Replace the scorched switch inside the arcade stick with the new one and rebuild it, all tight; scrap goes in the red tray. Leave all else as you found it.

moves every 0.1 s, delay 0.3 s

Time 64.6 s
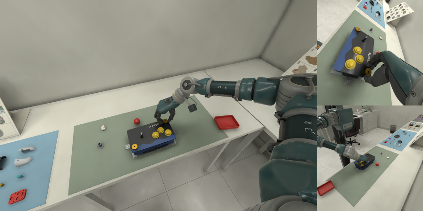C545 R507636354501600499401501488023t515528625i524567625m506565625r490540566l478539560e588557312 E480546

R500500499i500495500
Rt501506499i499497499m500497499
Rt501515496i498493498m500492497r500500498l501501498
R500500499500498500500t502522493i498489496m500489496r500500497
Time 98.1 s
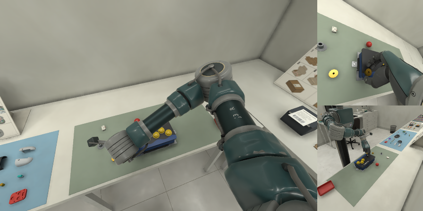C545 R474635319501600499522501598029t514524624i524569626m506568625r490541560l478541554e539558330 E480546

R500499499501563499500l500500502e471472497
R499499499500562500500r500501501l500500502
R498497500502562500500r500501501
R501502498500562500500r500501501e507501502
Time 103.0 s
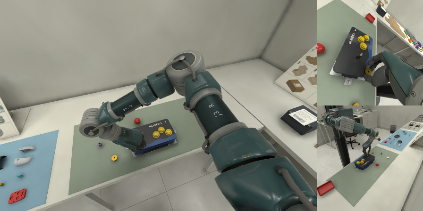C545 R474635319501600500598499519016t516530624i524562626m506561625r490543556l478542551e518549328 E480546

R499500499500438499500
R499500499500438500500
R499500498499439500500e555495502
R499500498499439500500e574513501
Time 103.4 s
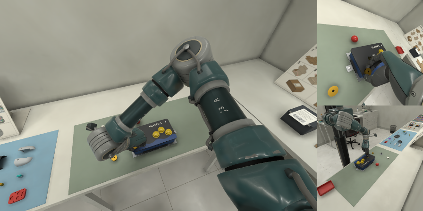C545 R474635319501600500548499588016t515530624i524562626m506561625r490543556l478542551e521541328 E480546

R500500498500442500500e572515496
R500500498500452500500e559513493
R499500498500466500500t501510498i499493498m500495499e543514493
R499500499500483500500t500501500i500498500m500499500e527513496
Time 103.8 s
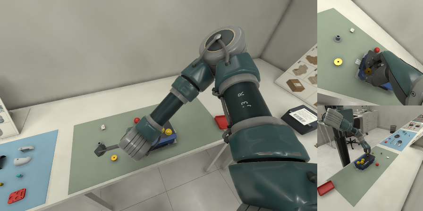C545 R474634319502600499464502593016t515530624i524562626m506562625r490543556l478542551e542538328 E480546

R499500499500500501500t500499500i500501500m500501500e514515499
R499501499500517500500t500499500e499520503
R499501499500533500500t500498499i500502499m500502499
R499501499500548500500t500497500i500502500m500502500
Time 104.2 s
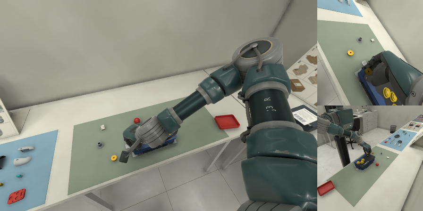C545 R473634319502600500423501563018t515530624i525563626m506562626r490543556l478542551e559543326 E480546

R499500499500558500500t500495500i499507500m500505500r500498502l500499502e449520510
R499500499501562500500t500497500i499505500r500499504l500499503e442516508
R499499499501563499500r500497504l501498506e444516503
R500499499501563499500i500500499r500499506l501499504e446499500
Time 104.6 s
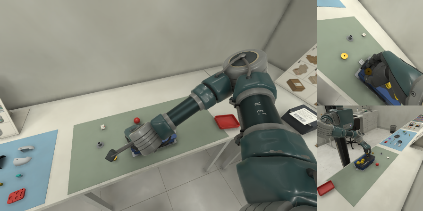C545 R473634319501600499454501589023t515527624i525565626m506565625r490543556l478542551e553551328 E480546

R500499499501563499500i500499500r500500504l500501503
R499499500502563499500m501500500r500500504l500500502
R500501499500563500500
R500499499501562500500r500500502
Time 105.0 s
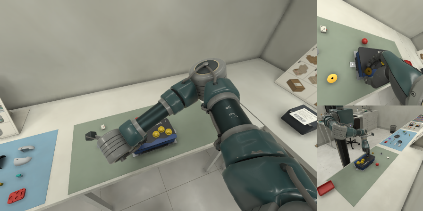C545 R474634319501600499538501592030t514524624i524569625m506569625r490540561l478540556e531556330 E480546

R500499499501562500500l501500501e483474499
R499500499500561500500
R498498500501562500500
R500501499500562501500l500499501e517498503
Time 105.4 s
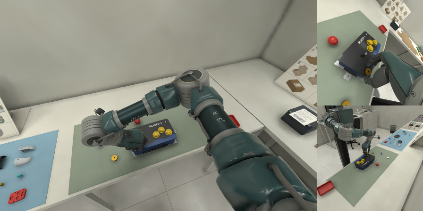C545 R474635319501600500596499528030t514524624i524569626m507569625r490540565l478540558e524565328 E480546

R501499501501562500500
R500498500501562501500
R500500499500561501500
R500500499501561501500
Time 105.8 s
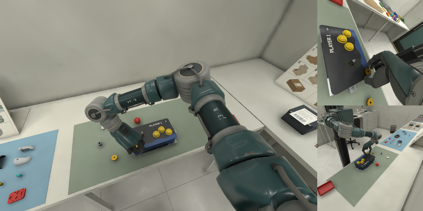C545 R474634319502600500583499444030t514524624i524569626m507569625r490540566l479540559e524557329 E480546

R500500499501562500500
R500500499501562500500
R500500499501561501500
R500500499502560501500
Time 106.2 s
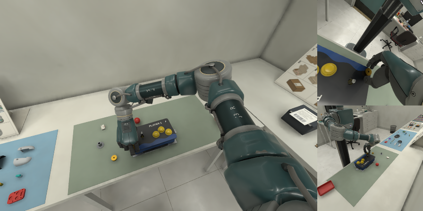C545 R474634319501600500511500401030t514524624i524569626m507569625r490540566l478539560e540558330 E480546

R500499499502557501500t501503501i500495500m500496500
R499499498501547501500t501504501i500494500m500495500
R499499498501534501500t500505500i500499500m500495500
R499499498501518501500t500506500m500494500
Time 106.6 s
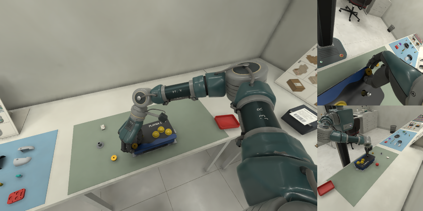C545 R474634319502600500431502428030t514524624i524569626m507569625r490540566l478539560e561556326 E480546

Rt500506500m500494500
Rt500503499i500496499m499498499
R500500498500500500500t501509497i499493498m499496497r500500498l501500498
R499500498t501514495i499491498m499493496r500500497
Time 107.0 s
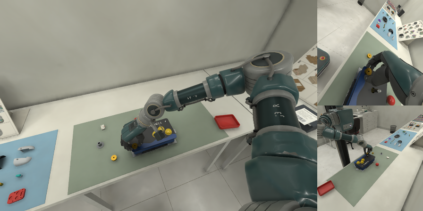C545 R474634319502600500404501471021t515529625i524566626m507564626r490540566l478539560e567548324 E480546

Rt502514495r500500497l501501497
Rt501511497i499495499m500495498r500500497
Rr500500497l501500498
Rr500500497l500500498
